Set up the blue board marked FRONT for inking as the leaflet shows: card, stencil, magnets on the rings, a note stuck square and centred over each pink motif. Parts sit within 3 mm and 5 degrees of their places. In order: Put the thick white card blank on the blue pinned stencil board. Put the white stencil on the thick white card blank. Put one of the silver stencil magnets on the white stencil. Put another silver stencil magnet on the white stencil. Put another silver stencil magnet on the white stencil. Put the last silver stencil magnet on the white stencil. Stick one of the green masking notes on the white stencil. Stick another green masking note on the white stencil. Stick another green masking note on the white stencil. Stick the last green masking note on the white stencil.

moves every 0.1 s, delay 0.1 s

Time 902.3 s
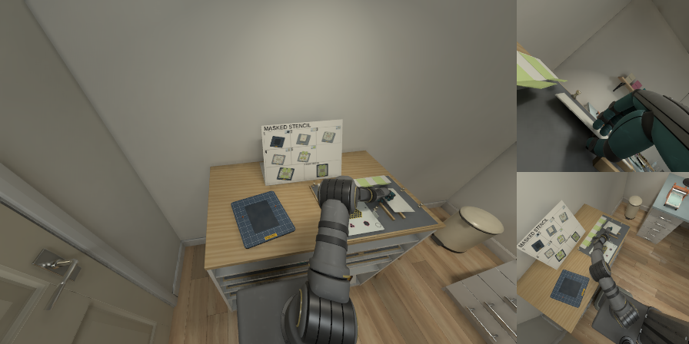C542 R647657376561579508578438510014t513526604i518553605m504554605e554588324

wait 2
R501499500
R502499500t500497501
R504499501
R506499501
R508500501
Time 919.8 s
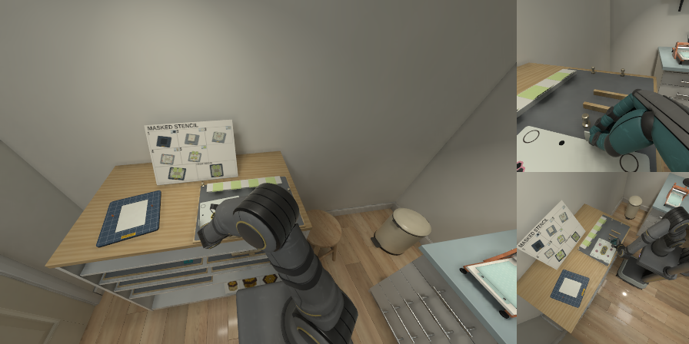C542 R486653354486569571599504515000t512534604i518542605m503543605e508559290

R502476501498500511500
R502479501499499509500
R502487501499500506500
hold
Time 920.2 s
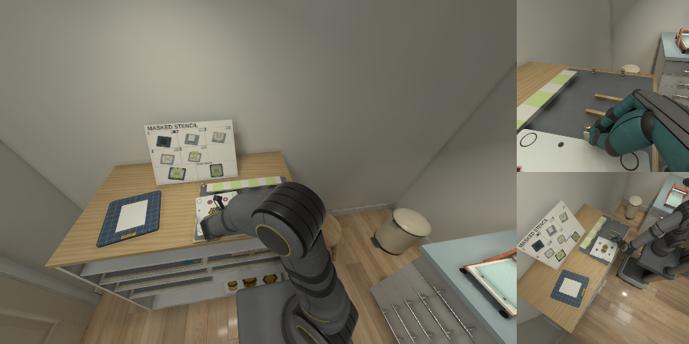C542 R486646354478569569598515515000t512534604i518541605m505543605e514554286

R501498501500500501500
hold
hold
Rt505526486m499489493
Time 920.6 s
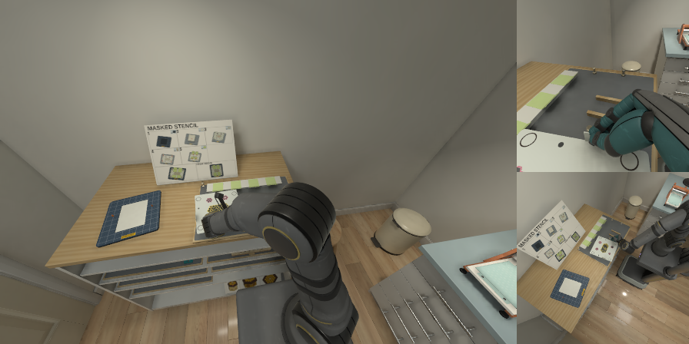C542 R486644354477568569597517516000t512534604i518541605m505543605e516553285

B503507500
B509520499
B515535498
B520546497
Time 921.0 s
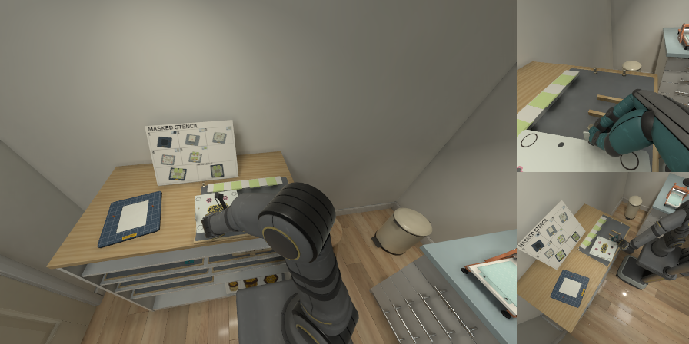C542 R486644354476568569597518516000t513534604i518541605m507543605e514554285

B523554497
B525558497
Rt505526486i498483491m497488493 B525557497
B523551497
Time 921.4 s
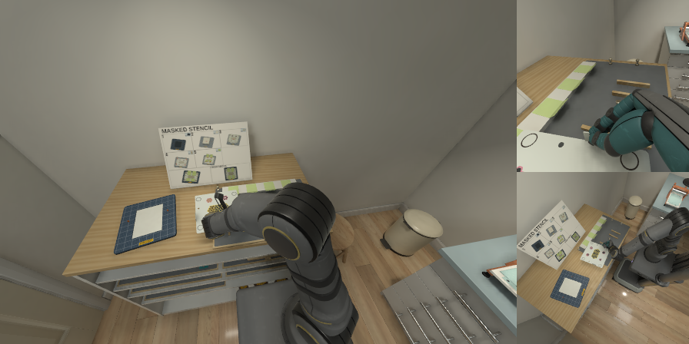C542 R486644354477568569597517516000t513534604i518541605m507543605e513553285

B518541498
Rm499489494 B512529498
B506514499
hold
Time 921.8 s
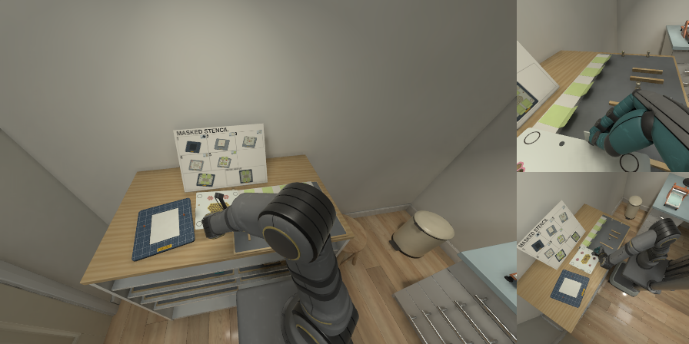C542 R487644354477568569597517516000t513534604i517541605m504543605e517553284

hold
Rm500490495
hold
hold
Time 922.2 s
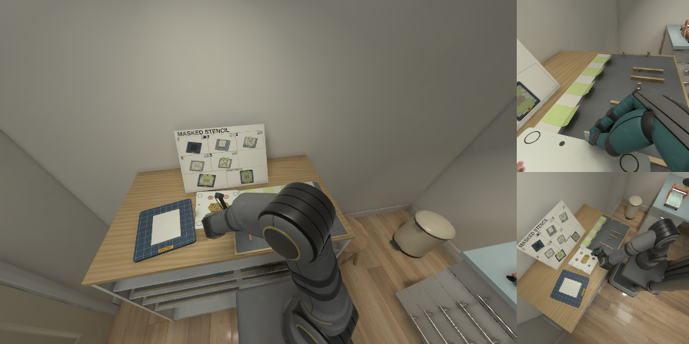C542 R486644354477568569597517516000t513534604i517541605m504543605e516553285

hold
R488493499500499499500
R472487497
R454485494500498498500
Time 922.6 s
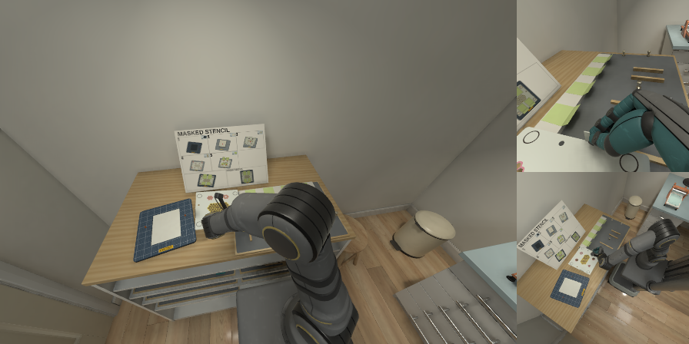C542 R486644354477568569597517516000t513534604i517541605m504543605e516554285

R443487492500498497500
R436494492500498497500
R433500491501498497500
R433507492501497497500
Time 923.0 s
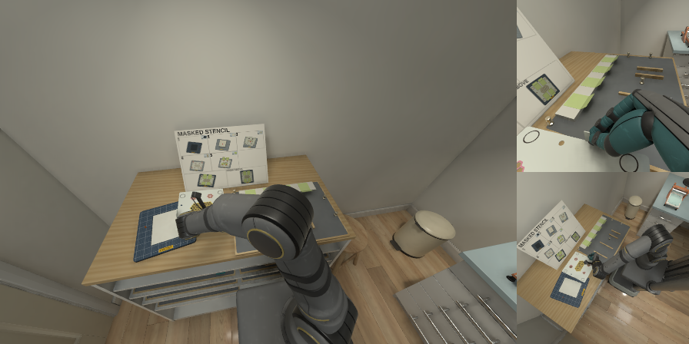C542 R465639352478569569597513518000t513534604i517541605m504543605e505560288

R434513491501497497500
R438520492500497498500
R443525493500497498500
R453528494501498498500
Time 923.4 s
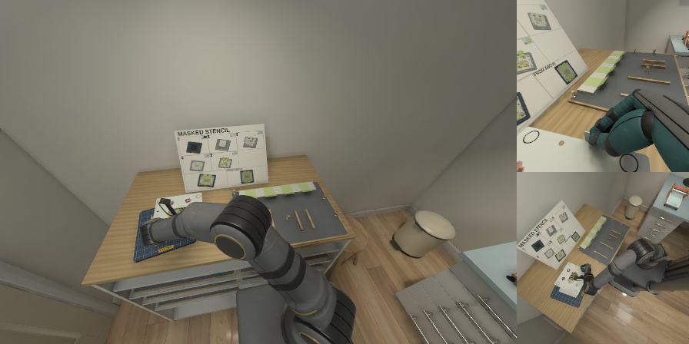C542 R445643349479570569597509520000t513534604i517541605m504543605e494570291

R465527496501498498500
R479519498
hold
hold
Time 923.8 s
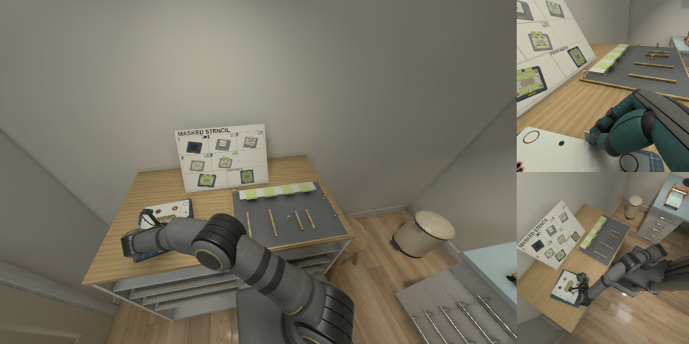C542 R431652347480570569597506522000t513534604i517541605m504543605e483584291

R501499500500499501500
Rm500489493
hold
hold
